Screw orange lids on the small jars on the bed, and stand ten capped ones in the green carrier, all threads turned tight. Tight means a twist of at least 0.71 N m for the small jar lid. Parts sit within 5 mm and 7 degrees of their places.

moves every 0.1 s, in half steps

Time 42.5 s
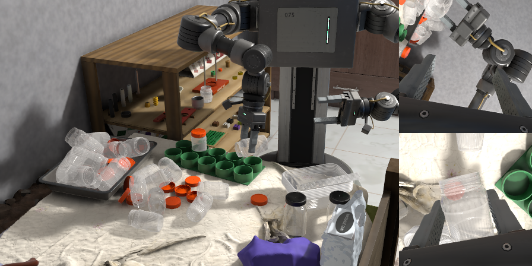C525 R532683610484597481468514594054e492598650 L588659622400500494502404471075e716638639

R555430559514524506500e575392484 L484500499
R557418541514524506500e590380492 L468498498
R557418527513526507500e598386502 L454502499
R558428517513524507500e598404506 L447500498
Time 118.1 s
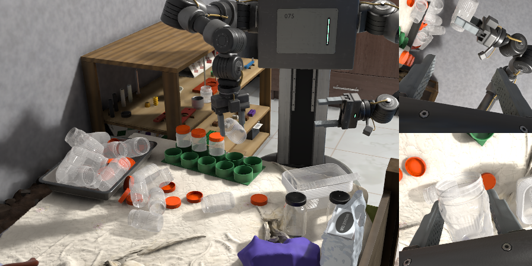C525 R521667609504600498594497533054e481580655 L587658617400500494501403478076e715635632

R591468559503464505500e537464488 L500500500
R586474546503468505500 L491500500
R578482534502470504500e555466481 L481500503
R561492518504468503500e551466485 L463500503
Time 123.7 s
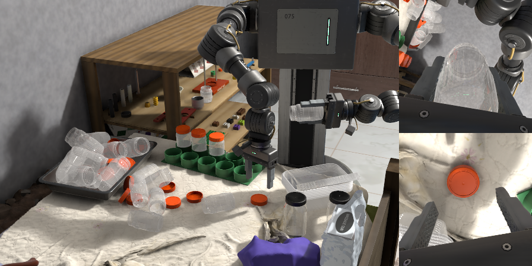C525 R539709595500600501429499571076e511606638 L575659620400500496501403478053e704639627

R500520496497490499500
hold
R500498500
hold
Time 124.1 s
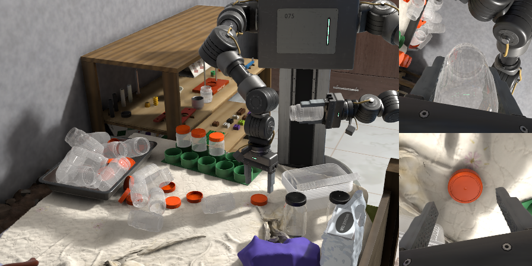C525 R539711594500600500426500567076e511608638 L574658620400500496501403478053e704638627

hold
hold
R500508500
R500520500
R500536500
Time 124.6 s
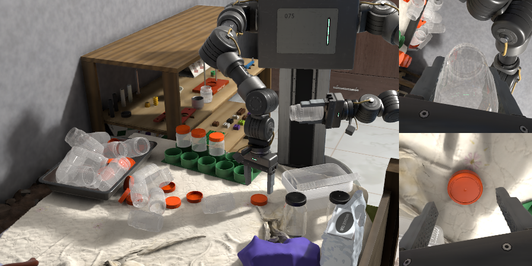C525 R539712594500600499426500568076e511609638 L574658620400500496501403478053e704638627

R502546499e509548500
R502548499e510552502
R500542500
R500530500500500500500
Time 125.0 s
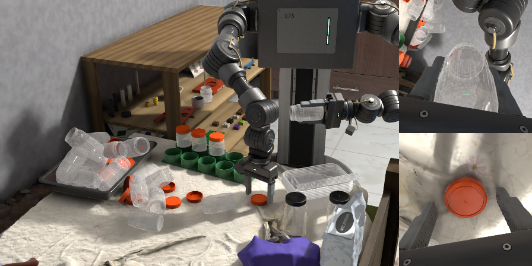C525 R539722594500600500426500568076e514618639 L574658620400500496501403478053e704638627

R500520500
hold
hold
hold
R498500501500500500460
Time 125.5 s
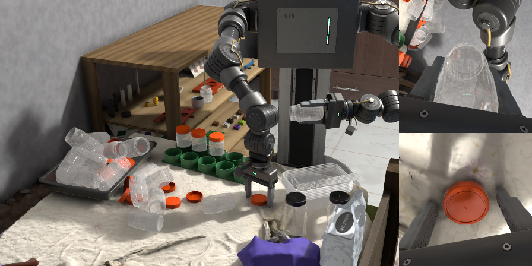C525 R539725594500600500426500568076e515620639 L574659620400500496501403478053e704638627

R498500501500500500460
R500500500500500500460
R500500500500500500460
R500500500500500500460
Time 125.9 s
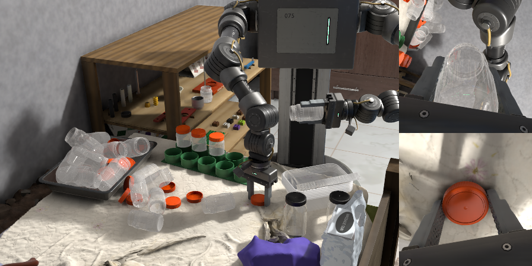C525 R539725594500600500426500568055e515620639 L574658620400500496501403478053e704638627

R500500500500500500490
R500494500500500500490
R500486500500500500490
R500472500
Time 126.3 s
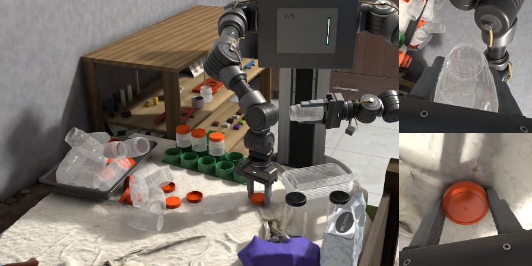C525 R539723594500600500426500567054e514619639 L574659620400500496501403478053e704638627

R503456501500498496500
R503444501501494488500
R503438501502490481500
R505438502501488475500
